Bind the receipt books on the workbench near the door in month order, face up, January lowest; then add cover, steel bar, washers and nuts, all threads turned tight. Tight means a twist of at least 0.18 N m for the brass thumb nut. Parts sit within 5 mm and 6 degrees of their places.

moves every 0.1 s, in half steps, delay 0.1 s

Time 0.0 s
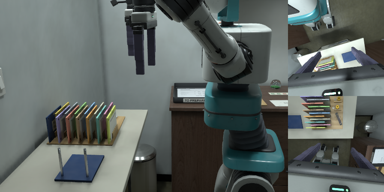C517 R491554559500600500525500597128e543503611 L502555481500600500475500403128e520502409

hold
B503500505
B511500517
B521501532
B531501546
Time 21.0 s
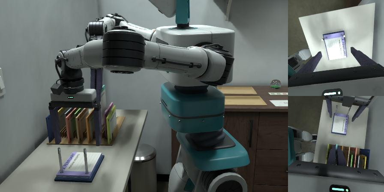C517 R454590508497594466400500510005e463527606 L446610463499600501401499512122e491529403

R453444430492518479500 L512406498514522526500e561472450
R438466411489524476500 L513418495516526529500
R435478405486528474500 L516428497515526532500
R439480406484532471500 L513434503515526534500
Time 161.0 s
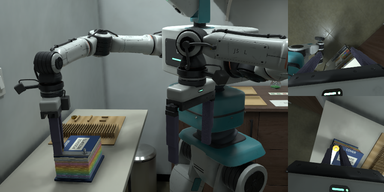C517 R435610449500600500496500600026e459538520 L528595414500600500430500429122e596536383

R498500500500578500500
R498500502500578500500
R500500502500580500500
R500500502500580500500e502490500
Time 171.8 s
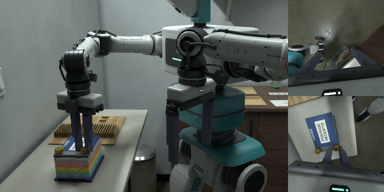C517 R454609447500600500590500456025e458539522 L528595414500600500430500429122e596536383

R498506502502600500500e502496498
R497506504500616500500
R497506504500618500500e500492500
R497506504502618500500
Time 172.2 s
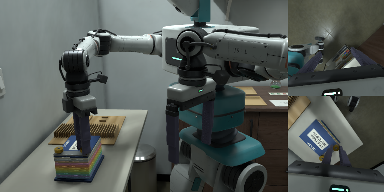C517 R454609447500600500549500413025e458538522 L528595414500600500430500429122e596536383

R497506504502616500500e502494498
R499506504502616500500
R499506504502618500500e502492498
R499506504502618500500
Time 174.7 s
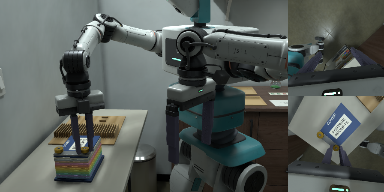C517 R454609447500600499590500544025e462525520 L528595414500600500430500429122e596536383

hold
hold
R500500500500500500510
hold
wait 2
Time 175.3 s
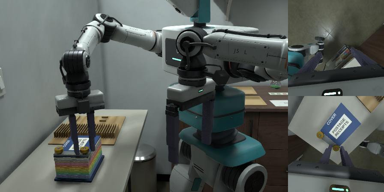C517 R454609447500600499590500544035e462525520 L528595414500600500430500429122e596536383

R500502500500482500500
R500504502502438500500
R500504502502402500500e494516501
R500504502500388498500
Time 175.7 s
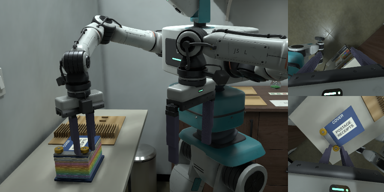C517 R454610447500600500571500570035e462526520 L528595414500600500430500429122e596536383

R500502502500386498500e493514505
R498502502500388500500
R498500500500388500500
R500502500500386500500e496512501
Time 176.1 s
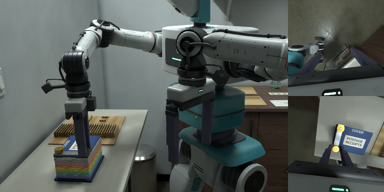C517 R454610447501600500492500600035e460530521 L528595414500600500430500429122e596536383

R500502500500386500500
R500500500500388500500
R500500500500388498500e500506502
R500500502500386500500
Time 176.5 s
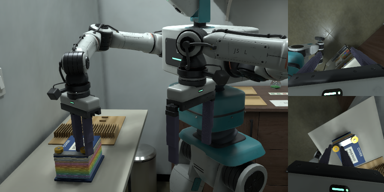C517 R454610447501600501419500558035e459533521 L528595414500600500430500429122e596536383

R500498500500386500500
R500500500500388500500
R500502500500388500500e498506500
R500500500500386500500
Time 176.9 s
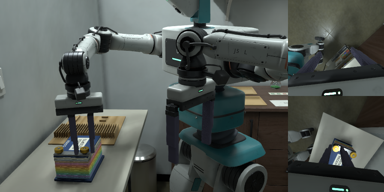C517 R454610447500600501403500475035e458536521 L528595414500600500430500429122e596536383

R500498498500386500500
R500500500500388500500e497508504
R500502500500388500500
R500500500500386500500e497506504
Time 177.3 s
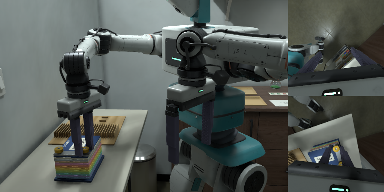C517 R454610447500600501457501410035e458537522 L528595414500600500430500429122e596536383

R500500500500386498500
R500500500500386498500e500502502
R500502500500388500500
R500500500498388500500
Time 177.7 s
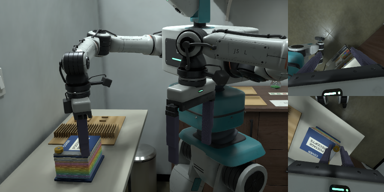C517 R454610447500600501542501409035e458538522 L528595414500600500430500429122e596536383

R500500500498404500485e496506501
R500500500500450500500
R500500500500486500500
R498500500
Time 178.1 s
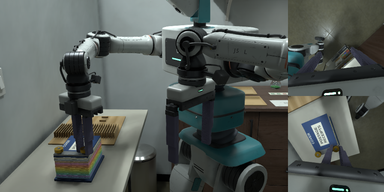C517 R454610447500600500583500445025e457540522 L528595414500600500430500429122e596536383

hold
R498500500500502500494
R498500500500520500500
R498500500500564500500
R498500500500600500500e502490498
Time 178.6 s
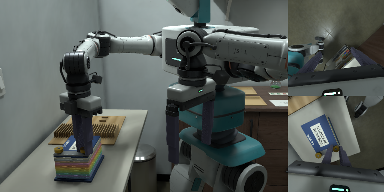C517 R454610447500600500576500435025e457540522 L528595414500600500430500429122e596536383

R498500500500614500500
R498500502502616502500
R498500502502616502500e505488497
R498500502502616500500
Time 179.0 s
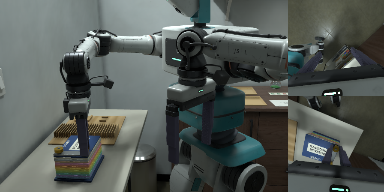C517 R454610447500600500511500401025e458539522 L528595414500600500430500429122e596536383

R498500502502616500500
R498500502502616500500e504488499
R497500504502616500500
R497500504502616500500
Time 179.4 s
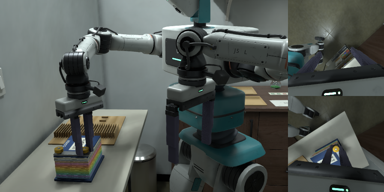C517 R454610447500600500423500436025e458536521 L528594414500600500430500429122e596536383

R499500504502618500500
R499500504502618500500e505486497
R499500504502616500500
R499500504502616500500
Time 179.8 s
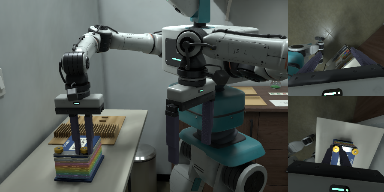C517 R454610447500600500402500520025e459534521 L528595414500600500430500429122e596536383

R499500504502616500500e505488497
R501500504502616500500
R502500502502616500500e506486497
R502500502502616498500
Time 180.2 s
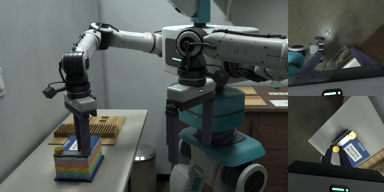C517 R454610447500600500454500589025e459532521 L528595414500600500430500429122e596536383

R502500502502614500500e506486497
R502500502502614500500
R502500502500616500500e506482497
R502500500500614500500
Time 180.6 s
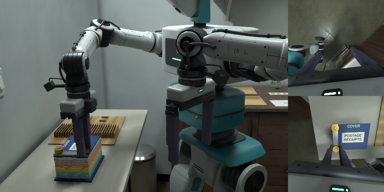C517 R454610447500600500539500592025e460529521 L528595414500600500430500429122e596536383

R502500500500614500500
R500500500500596500500e509484495
R500500500500552500500
hold
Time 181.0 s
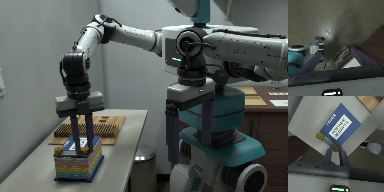C517 R454610447500600500592500540025e462526520 L528595414500600500430500429122e596536383

hold
R500500500500500500510
hold
hold
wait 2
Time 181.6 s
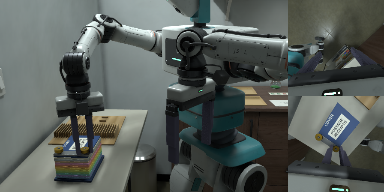C517 R454610447500600500593500537033e462525520 L528595414500600500430500429122e596536383

hold
R500500500500496500500
R500498500500460500500
R500498500500416500500
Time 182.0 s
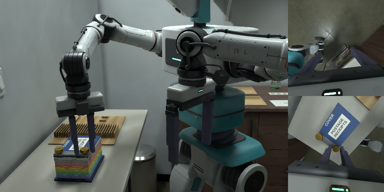C517 R454610447500600500590500543035e462525520 L528595414500600500430500429122e596536383

R500498500500392500500e494514501
R500498500500388500500
R500496500500388500500
R500498500500386500500e496510499
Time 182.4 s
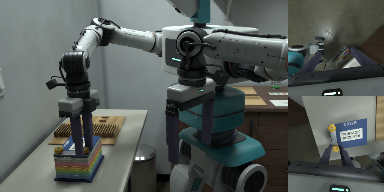C517 R454610447500600500532500595035e461528521 L528595414500600500430500429122e596536383

R500498500500386500500
R502500500500388500500
R500500500500388500500e496514499
R498500500500386500500
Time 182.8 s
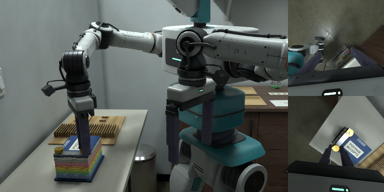C517 R454609447501600500448500585035e459532521 L528595414500600500430500429122e596536383

R500500500500386500500e498508500
R500500500500388500500
R500500500500388502500
R500500500500386500500e500504500
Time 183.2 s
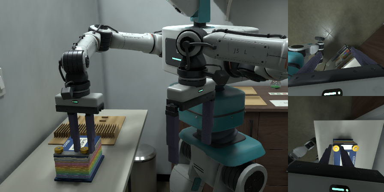C517 R454609447501600500403500525035e459534521 L528595414500600500430500429122e596536383

R500500500500386500500
R500500500500386500500
R500500500500388500500e498508502
R500500500500388500500
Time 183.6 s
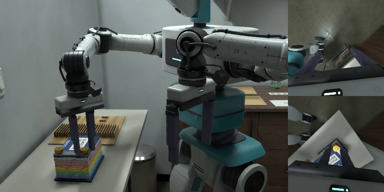C517 R454609447500600501426501433035e458536522 L528595414500600500430500429122e596536383

R500500500500386500500
R500502500500386500500e498508502
R498500500498388500500
R500500500498388500500e498500502
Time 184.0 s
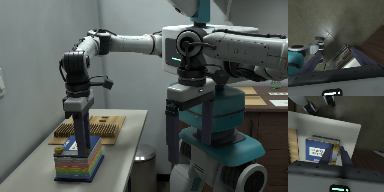C517 R454609447500600500503500400035e458538522 L528595414500600500430500429122e596536383

R500500500500386500500
R500500498500390500485
R500500500500426500500
R500500500500472500500
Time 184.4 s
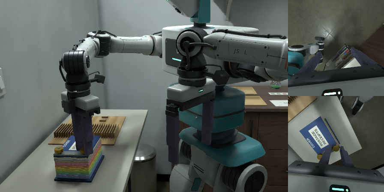C517 R454609447500600500575500434035e457539522 L528595414500600500430500429122e596536383

hold
R500500500
hold
R500500500500504500500
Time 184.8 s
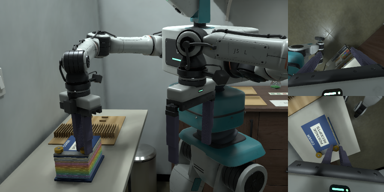C517 R454609447500600500579500439025e457540522 L528595414500600500430500429122e596536383

R500500500500538500494e502490500
R500500500500584500500
R500500500500608500500
R500500500500612500500e500494500
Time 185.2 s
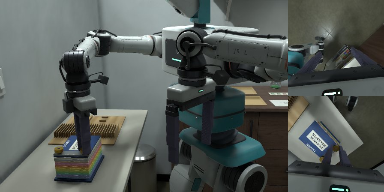C517 R454609447500600500555500417025e458539522 L528595414500600500430500429122e596536383

R500500500500614500500
R500500500500614500500e502490498
R500500500500612500500
R500500500502612500500
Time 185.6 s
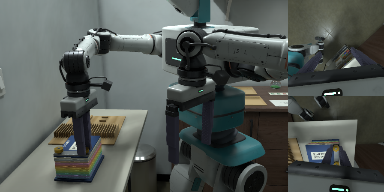C517 R454609447500600500462500408025e458537522 L528595414500600500430500429122e596536383

R500500502502614500500e505490497
R500500502500614500500
R500500502500614500500
R500500500500614500500e505486497
